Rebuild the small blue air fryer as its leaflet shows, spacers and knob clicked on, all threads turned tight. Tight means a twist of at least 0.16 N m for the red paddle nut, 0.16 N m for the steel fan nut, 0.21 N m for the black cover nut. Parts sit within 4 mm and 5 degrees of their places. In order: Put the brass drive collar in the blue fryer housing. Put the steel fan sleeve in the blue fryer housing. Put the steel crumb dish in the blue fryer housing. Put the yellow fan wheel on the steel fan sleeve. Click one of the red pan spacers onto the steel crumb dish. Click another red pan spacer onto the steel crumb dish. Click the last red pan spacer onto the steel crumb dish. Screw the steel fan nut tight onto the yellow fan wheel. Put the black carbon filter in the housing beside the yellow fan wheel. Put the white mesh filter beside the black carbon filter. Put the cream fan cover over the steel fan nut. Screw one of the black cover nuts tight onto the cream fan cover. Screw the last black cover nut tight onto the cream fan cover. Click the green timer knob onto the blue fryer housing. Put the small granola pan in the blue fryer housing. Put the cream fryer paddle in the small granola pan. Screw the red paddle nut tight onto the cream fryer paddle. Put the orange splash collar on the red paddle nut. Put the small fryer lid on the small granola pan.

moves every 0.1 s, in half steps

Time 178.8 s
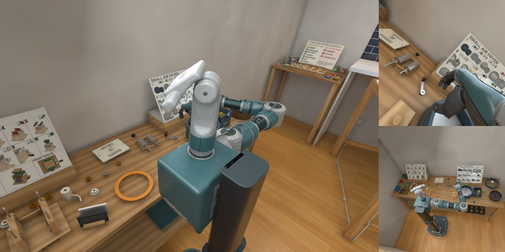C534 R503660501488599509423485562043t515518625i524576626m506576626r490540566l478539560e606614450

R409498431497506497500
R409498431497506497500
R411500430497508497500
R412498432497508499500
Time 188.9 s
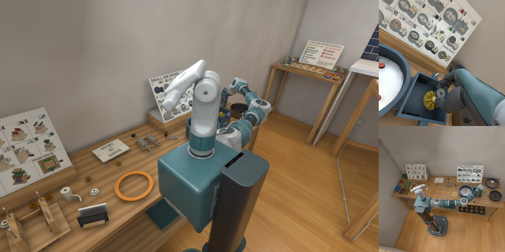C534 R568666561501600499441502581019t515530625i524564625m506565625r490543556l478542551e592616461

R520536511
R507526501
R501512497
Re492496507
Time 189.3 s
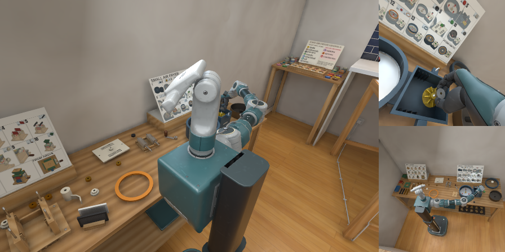C534 R570671562501600499442502581019t515530625i524564625m506565625r490543556l478542551e590618463

hold
hold
hold
Rt500514496
R500496494
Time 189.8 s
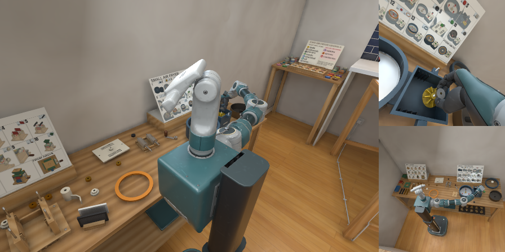C534 R570671562501600499442502581019t515530625i524563625m506565625r490543556l478542551e590617463

R499496492
R499496492
Rt501510498i499494499m501495499
hold
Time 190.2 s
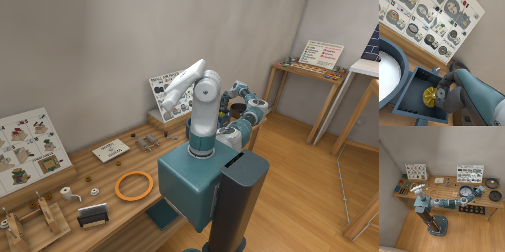C534 R570670562501600499442502581020t514530625i524563626m506566625r490543556l478542551e591617462

Rm500495498
Rt502511497
R498500494
R498502496499500503500
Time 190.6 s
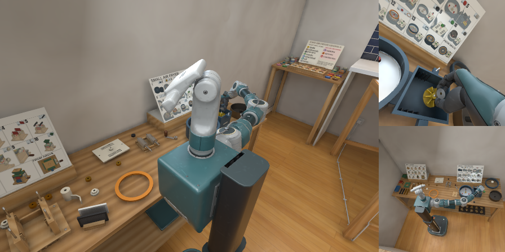C534 R570671562501600499442502581020t514530625i524563626m506566625r490543556l478542551e591617462

R498504496
R497506497501500502500
R498506496501500502500
R500506496
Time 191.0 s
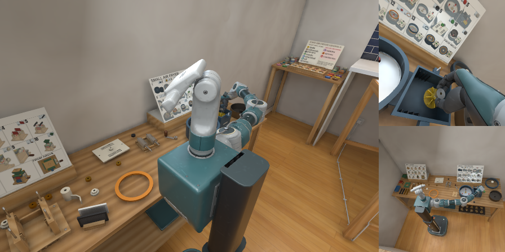C534 R569673562499600499442501581020t514530625i524563626m506566625r490543556l478542551e590618463

R500506496
R498506494
R498504494
R500504494
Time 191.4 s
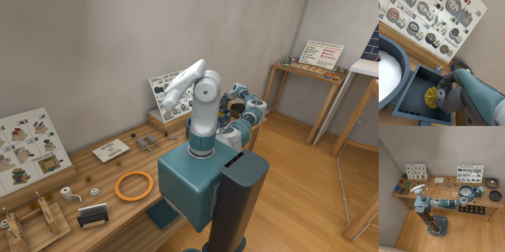C534 R569674562499600499442501581020t514530625i524563626m506566625r490543556l478542551e590618463

R500506496
R498506496
R498506496
R498504494
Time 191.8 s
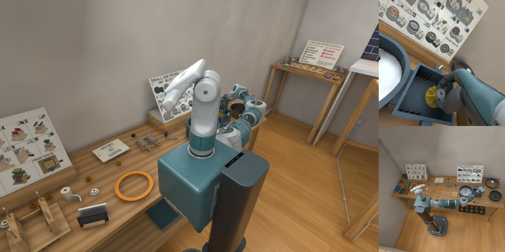C534 R569676562499600499442501581020t514530625i524563626m506566625r490543556l478542551e589618463

R498496496t502513496i498494498
R500496496i498493498
hold
hold
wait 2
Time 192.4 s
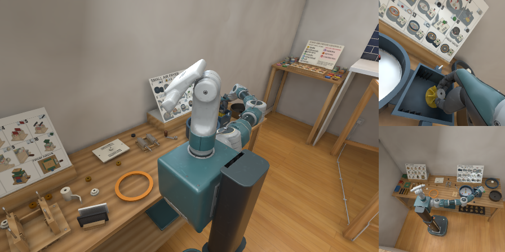C534 R569676562499600499441501581020t514530624i524563626m506566625r490543556l478542551e589618463

R500498496502500499500t502510498i499495499m500496499
R498498494504500498500t501503499i500498499m500499499
R492496490t500499500i500501500m500501500
R484498483t500499500m500501500
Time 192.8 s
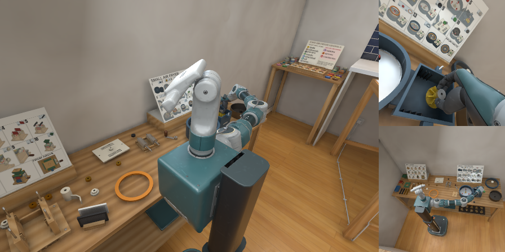C534 R569676561500600500441500581022t514529625i524563626m506567625r490543556l478542551e591618462

R487498468t500498500i500503500m500502500
R499498461t500497500i500503500m500502500
R513496478t500494500i500507500m500503499r500499501l500499501
R517498500t500496500i500505500m500501499r500500503l500500503
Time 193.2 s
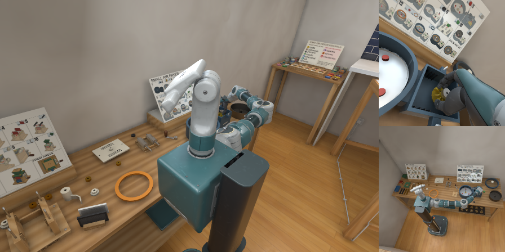C534 R568675557500600500441500581033t514525625i524569626m507576626r490542557l478541551e596616458

R520500511r500499504l500499504
R524498512t501499500r500497504l501497504
R526498511m499495499r500498506l501498505
R525498509i500499500m499494499l500500503
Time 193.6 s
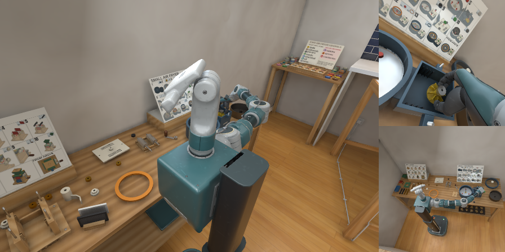C534 R571676560499600500441500581037t515523625i525574626m506575625r490540563l479539557e593618460

R526498507m499494499l500500503
R524498505i498493499m500496499r500500502
R499498518i498491498m500499500
R469498530i498489498l501500501
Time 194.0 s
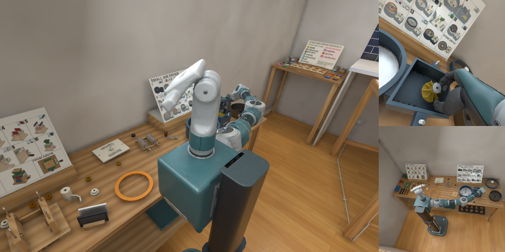C534 R573676564500600500441500581031t515523625i524570625m506568624r490540565l478539559e588619463

R464496519i498492498m500502501
R474498500i500499500
R483498485t501502500i500503501m500502501
R479498480m500500501
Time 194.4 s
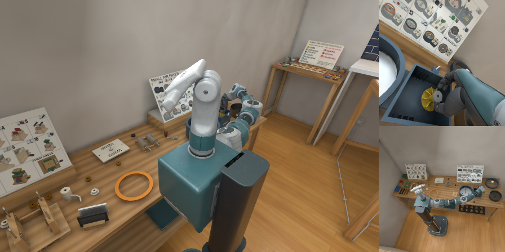C534 R569676565500600500442500581035t512520625i523568625m506571625r490540566l479539560e585620465

R475496482t503504499
R477496481t504506499m500499500
R496496465t505507499i501500500
R514498449t503508499
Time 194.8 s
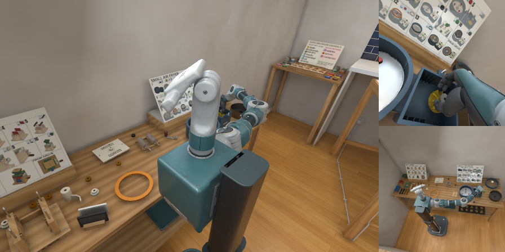C534 R566676560500600500441500581030t516525624i524570626m506570626r490540566l479539560e591618462

R524498464t500501500
R521498494
R520500511t498498501
R524500512t499498500m499494498
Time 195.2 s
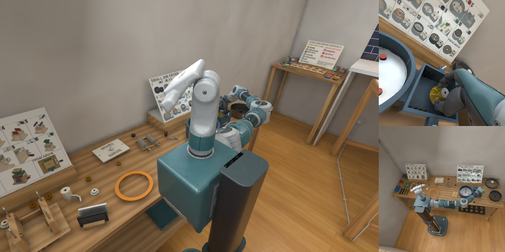C534 R569676559500600500441500581033t515524624i524570626m507575627r490540566l479539560e595617459

R528498510m499493498
R528496510m499491497
R528498506m499491497
R524498505i498495499m499493498
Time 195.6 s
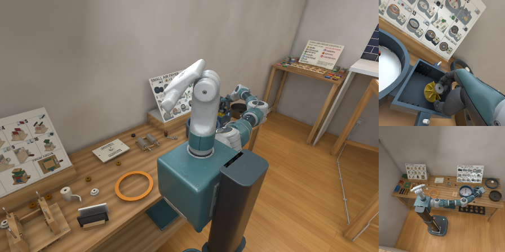C534 R574676562500600500441500581034t515524624i526578626m506567624r490540566l479539560e591618461

R499498518i497492498
R469498530i497489498m500502501
R463498519i499491498m500506502
R474500500i500499500m500508502
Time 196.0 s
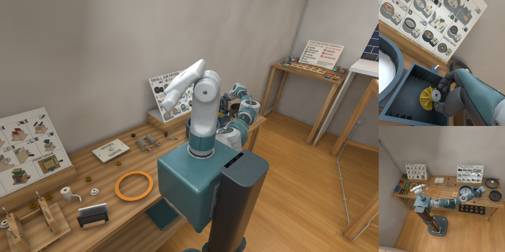C534 R570676566500600500441500581031t514521624i523566624m506568625r490540566l479539560e583620466

R483498485i501502501m501506502
R480496482t502503500i501504501m500502501
R475496482t503504500
R477496481t504505500m500498499
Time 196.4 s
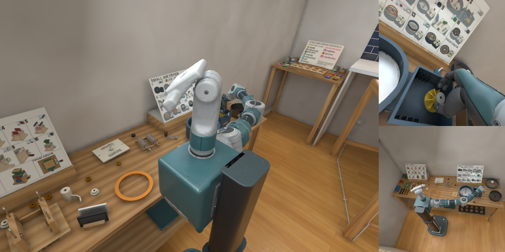C534 R567676563500600500442500581037t513519625i524570625m506571626r490540566l479539560e588619464

R494498464t505507500
R514498449
R524498464t500501500
R521496494t499499500
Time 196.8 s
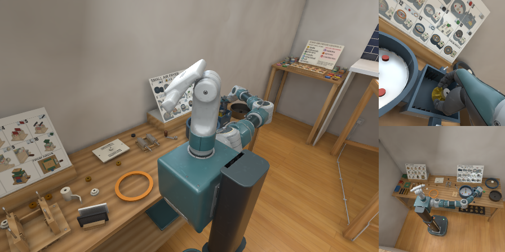C534 R568676557500600500441500581032t516525625i524570625m507575626r490540566l479539560e596616458

R520500511t498498500
R525500514m499494499
R529498512m498493499
R528498510m498492498
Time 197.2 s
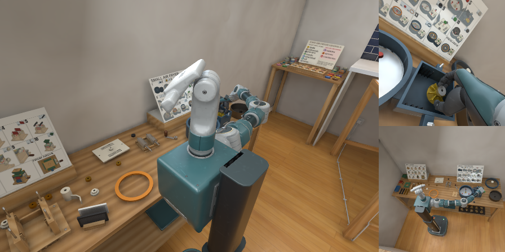C534 R571676561500600500441500581035t515524625i525574626m506573626r490540566l479539560e593618460

R526498507i499497500m499491498
R524498505i499494500
R497498519i498491499m500499500e450506531
R467498531i498489499m501503501
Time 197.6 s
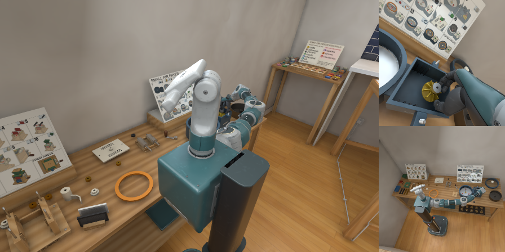C534 R573676564500600500441500581029t515524625i524571626m506564624r490540566l479539560e588619463

R463496521i499491499m500506502
R476500499i500499500m500507502
R482498483i501502500m500504501
R479496480t503503500i500504500m500501500
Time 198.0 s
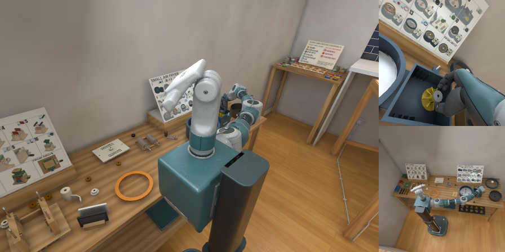C534 R569676565500600500442500581034t512521625i524568625m506571626r490540566l479539560e586619465

R476496484
R478496483t504505499i500501500m500499499
R494496464t505507499
R513496447
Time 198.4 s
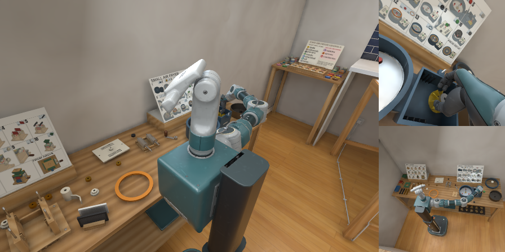C534 R566676560500600500441500581031t516525624i524570625m506570625r490540566l479539560e591618462

R524498464t500501500
R520496496t499499500
R520500511t498498500m499495499
R524500512m499494499
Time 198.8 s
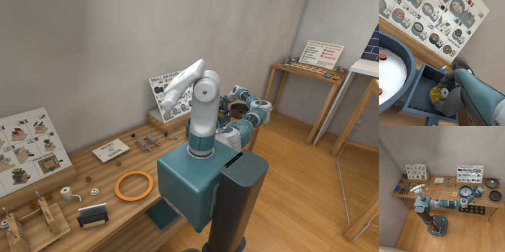C534 R569676559500600500441500581034t516524624i524570625m507575626r490540566l479539560e594617459

R528498510m499493499
R528498510m499491498
R529498508m499491498
R524498505m499493498
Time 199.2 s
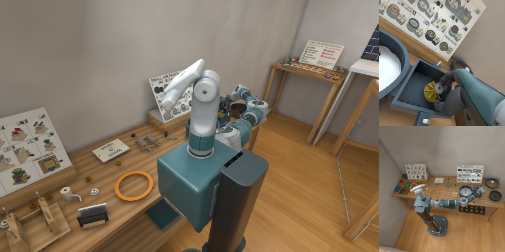C534 R574676562500600500441500581034t515524624i525577626m506567624r490540566l479539560e591618462

R497498519i498492499m500498500
R469498530i498490499m501503501
R469498525i499492499
R485500510i500499500m500507502
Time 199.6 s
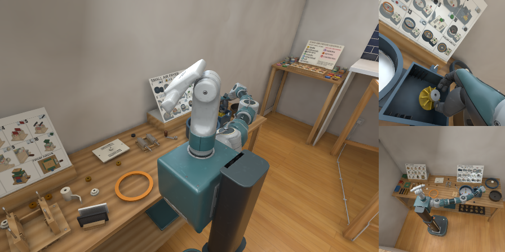C534 R570676567500600500441500581030t514522624i523567625m507566625r490540566l479539560e582620467

Ri501502500m500506501
Rm499506501
Rt501503500m499506501
R493498492i500501500
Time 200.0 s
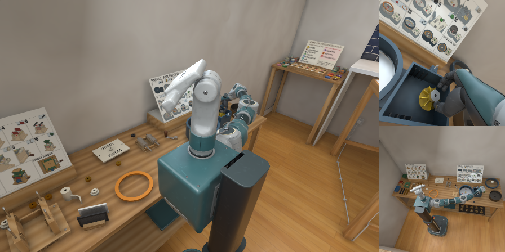C534 R570676567500600500441500581033t514522624i524570625m507569625r490540566l479539560e581620467

R488498486m499506501
R482496483t502504500
R477496481t503505500m500502500
R474496483t504505500
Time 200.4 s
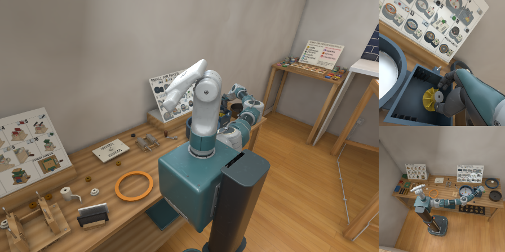C534 R568676564500600500442500581037t512520625i524570625m506573626r490540566l479539560e587619464

R475496482t505507499m501500500
R492498464t506508499
R509500449t504508499m500500501
R522498465t500501500m500499500
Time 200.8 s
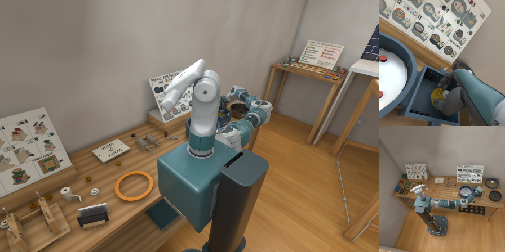C534 R567676557500600500441500581030t518527624i524570625m506574626r490540566l479539560e595617459

R521496494t498497500m500498499
R520498511m500494498
R524498512t498497500m499493498
R526498511m499492498
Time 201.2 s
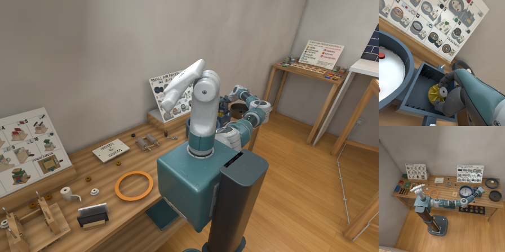C534 R570676560500600500441500581035t515524624i524571625m507576626r490540566l479539560e594617460

R525498509m499491498
R526498507m499491498
R524498505i499494499m499493498
R499498518i498491499m500497499
